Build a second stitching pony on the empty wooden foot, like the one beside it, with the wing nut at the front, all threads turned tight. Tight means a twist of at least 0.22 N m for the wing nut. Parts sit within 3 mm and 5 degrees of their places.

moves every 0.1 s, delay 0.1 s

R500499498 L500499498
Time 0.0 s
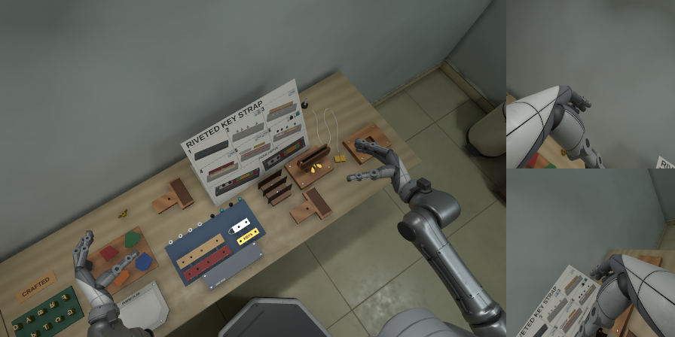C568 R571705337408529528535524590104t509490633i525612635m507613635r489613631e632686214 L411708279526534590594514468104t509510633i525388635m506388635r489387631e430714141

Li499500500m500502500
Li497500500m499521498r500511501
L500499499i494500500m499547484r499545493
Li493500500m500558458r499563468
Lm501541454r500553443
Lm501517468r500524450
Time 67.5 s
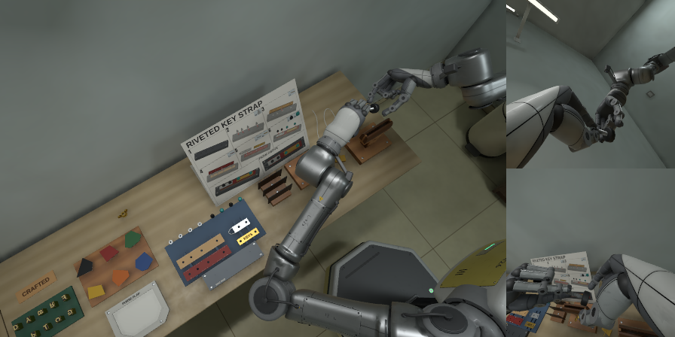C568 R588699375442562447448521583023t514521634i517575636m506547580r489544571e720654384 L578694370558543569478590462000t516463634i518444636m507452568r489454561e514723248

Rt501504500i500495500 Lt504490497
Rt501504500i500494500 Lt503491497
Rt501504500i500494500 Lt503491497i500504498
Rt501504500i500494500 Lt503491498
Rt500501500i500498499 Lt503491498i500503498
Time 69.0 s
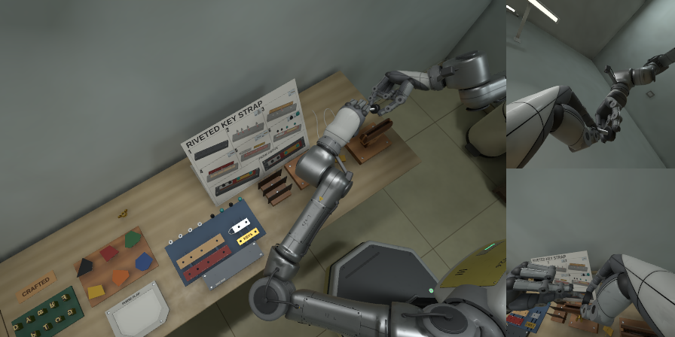C568 R588700375442562447448521583013t515528634i517566635m507548571r489545562e720655385 L578694370558543569478590462000t516463634i518445636m507452568r489454561e514723248

Rt501516496m500500497 Lt502495499i500502500
Rt501516496m500500497r500501498 Lt500500499i500499500
Rt501516496m500501497 Lt500501500
Rt501516496r500502499
Rt501516496 Lt500501500i500499500
Rt501517496 Lt500501500
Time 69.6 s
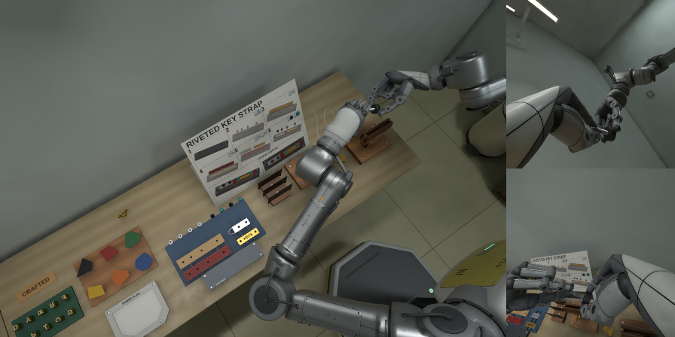C568 R588700375442562447447521583013t515528634i517566635m507549567r489547560e720655385 L578694370558543569478590462002t516465634i518442636m507452568r489454561e514723248

Rt501517496 Lt499505499i499495501m500500501
Rt501516496 Lt499508500i499491501m500501505r500502505
Rt501517496 Lt498510500i498487500m500501504r500501506
Rt501517496 Lt499506500m500503505r500501506
Rt501517496 Lt499502500i499495499m500502505r500501505
Rt501517496 Lt500499500r500502504
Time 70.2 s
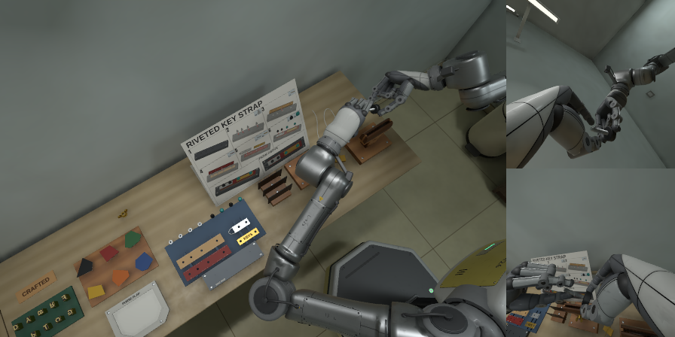C568 R588700375442562447448521583013t515528634i517566635m507549567r489547560e720655385 L578694370558543569478590462017t514475634i516430636m507454574r489455567e514723248

Rt501517496 L499498496t500498501r500501503
Rt501517496 L495495491t500497500m500499502
Rt501517495 L486490486t500497500
Rt501517495 L475485483t500497500m500499502
Rt501517495 L476486484m500499502
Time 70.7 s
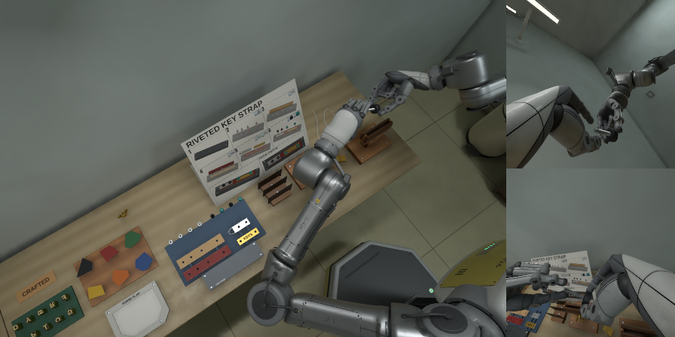C568 R588700375442562447447521583013t515528634i517566635m507549567r489547560e720655385 L572691365558543569478590462013t515471634i516429635m507454578r489456571e512721242

Rt501516496 L488492491t500498500
Rt501516496
Rt501516496 L501499500
Rt501516496
Rt501516496
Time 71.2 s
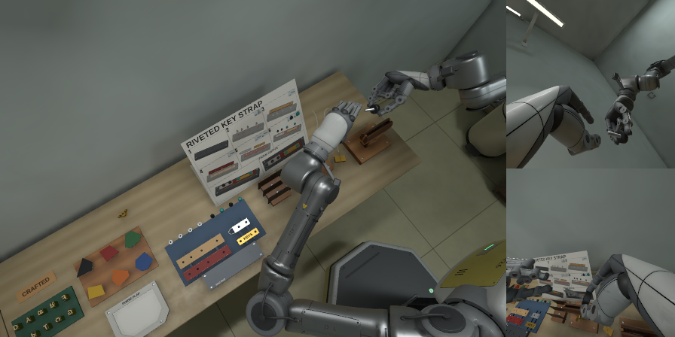C568 R588700375442562447448521583013t515528634i517566635m507549567r489547560e720655385 L568689363558543569478590462012t515469634i516429635m507453580r489456571e512722241

Rt501516496 B500503500
Rt501516496 B500510500
Rt501517496 B500521500
Rt501517496 B499533499
Rt501517496 B499543499
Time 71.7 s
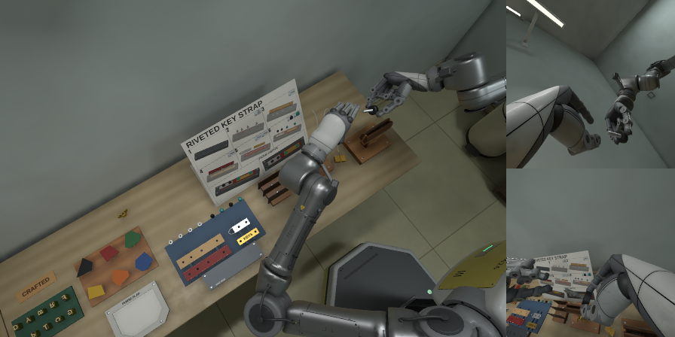C568 R582700371442562447448521583013t515528634i517566635m507549567r489547560e713655380 L563689359558543569478590462012t515469634i516429635m507453580r489456571e506722236

Rt501517496 B499552499
Rt501517495 B499559500
R500500499t501517495 B499563499
Rt501517495 L501499499 B500567499
Rt501516496 B500568499
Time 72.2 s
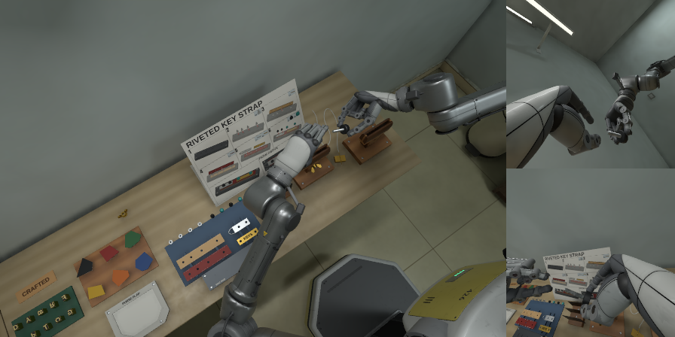C568 R556700353442562448448521583013t515528634i517566635m507549567r489547560e688655362 L536689341558543569478590462012t515469634i516429635m507453580r489456571e480722219

Rt501516496 B499567499
Rt501516496 B499563499
Rt501517496 B499559499
Rt501517496 B499552500
Rt501517496 B499543500
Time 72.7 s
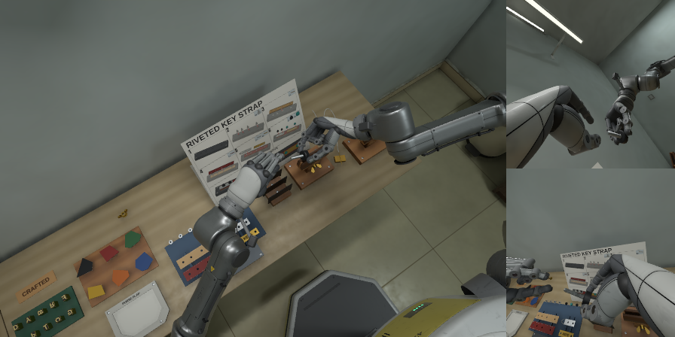C568 R531700336442562448448521583013t515528634i517566635m507549567r489547560e662655344 L511689324559543569478590463012t515469634i516429635m507453580r489456571e453722201

Rt501517496 B500533500
Rt501517495 B500523500
Rt501517495 B500511500
Rt501517495
Rt501516496
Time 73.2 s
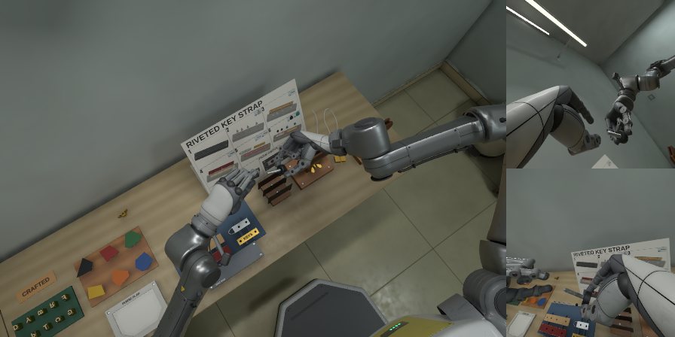C568 R520700329442562448448521583013t515528634i517566635m507549567r489547560e653655338 L500689317559543569478590463012t515469634i516429635m507453580r489456571e444722196

Rt501516496
Rt501517496
Rt501517496
Rt501517496
Rt501517496
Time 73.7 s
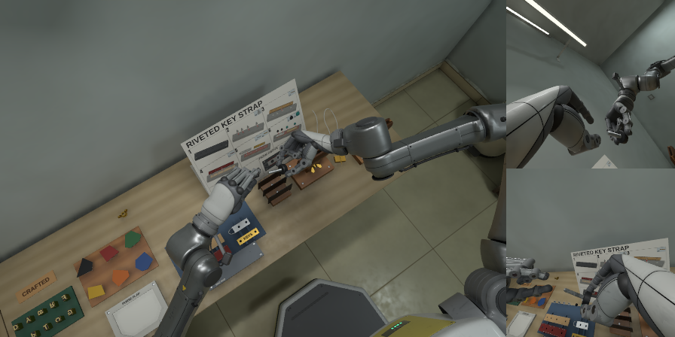C568 R521700329442562448448521583013t515528634i517566635m507549567r489547560e653655338 L501689317559543569478590462012t515469634i516429635m507453580r489456571e444722195

Rt501517495
Rt501517495
Rt501517495
R503500500t501516496 L498501498499499500500t499503500i500498500
R512503504t501516496 L488507498496496499500t499506500i500494500
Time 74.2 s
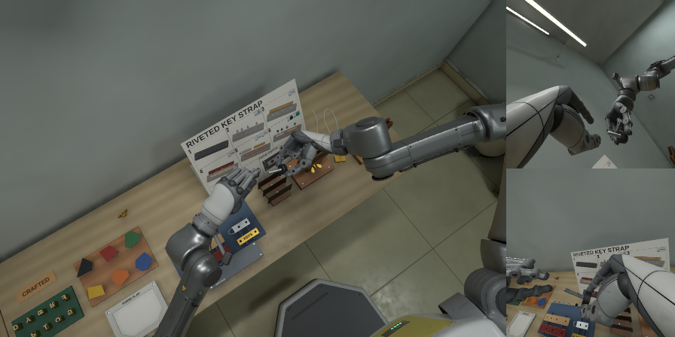C568 R521700329441562448448521583013t515528634i517566635m507549567r489547560e653655338 L501690317558543569478590462013t515470634i516429635m507453580r489456571e444722195

R523507509499500499500t501517496 L476513497493493498500t499507500i500493500
R532511514499499499500t501517496 L465519495490490497500
R537512516t501517496 L458522493488489496500
R540513517t501517496 L454523493488488496500e494483474
R540514518t501517495 L453523494488488496500e498494479
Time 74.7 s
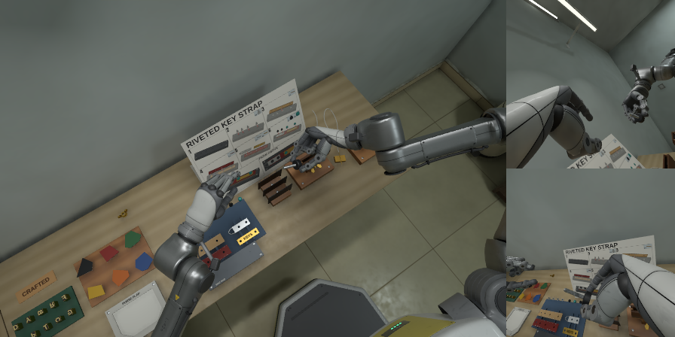C568 R537706337442562447448522582013t515528634i517566635m507549567r489547560e668655332 L481700315549553569492582444023t514476634i516422635m507453580r489456571e440712182

R539514518t501517495 L454523494488488497500e500498484
R538514517t501517495 L453523494488488497500
R536512515t501517496 L452522494488488497500
R531510513501500500500t501516496 L452522494488488497500
R524508510501501500500t501517496e512498491 L453522494488488496500
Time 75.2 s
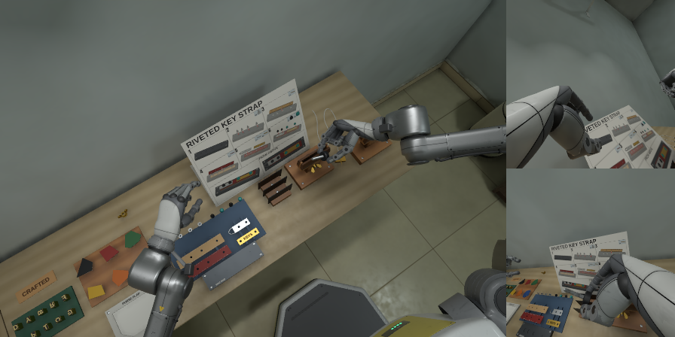C568 R555712345442562447448522582013t515528634i517566635m507549567r489547560e682655324 L458712312540564566509569428023t514476634i516422635m507453580r489456571e440710174

R517506507t501517496 L453523494488488496500
Rt501517496 L452523495488488497500
R502500500500500500500t501517496 L452523496488488497500
Rt501517495 L453523496488488497500
Rt501517495 L453524496488489498500
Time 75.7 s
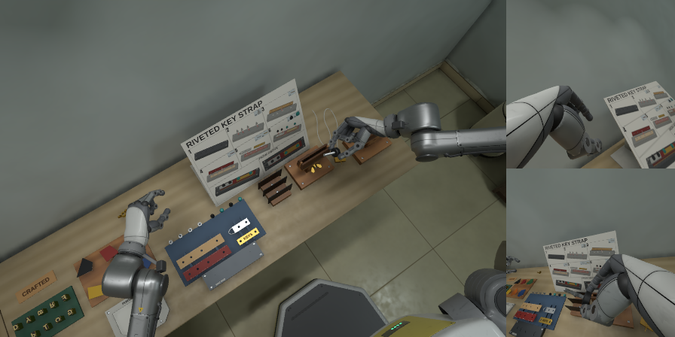C568 R561714348441562448448521583013t515528634i517566635m507549567r489547560e685655323 L430727310531576557532549419023t514476634i516422635m507453580r489456571e439709174

Rt501517495 L454524497489489498500
Rt501517496 L454525498489488497500
Rt501517496 L455526499488488497500
Rt501517496 L455527500488488497500
Rt501517496 L456528501488488497500
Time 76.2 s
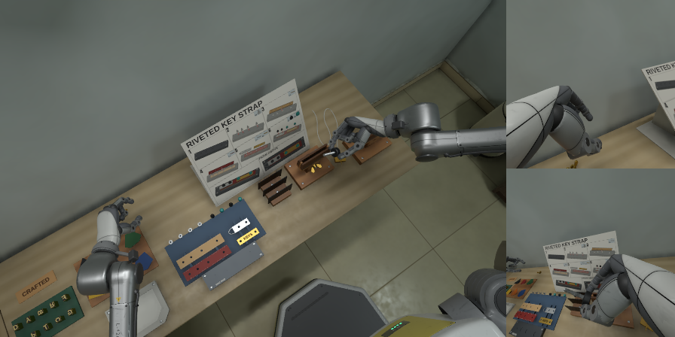C568 R561714348441562448448521583013t515528634i517566635m507549567r489547560e685655322 L407740308526584547549531418023t514476634i516422635m507453580r489456571e439709183

Rt501517496 L458530502488488497500
Rt501517495 L459531503487488497500
Rt501517495 L462532503487488498500
Rt501517495 L470531504487488498500
Rt501517496 L478528504489489498500
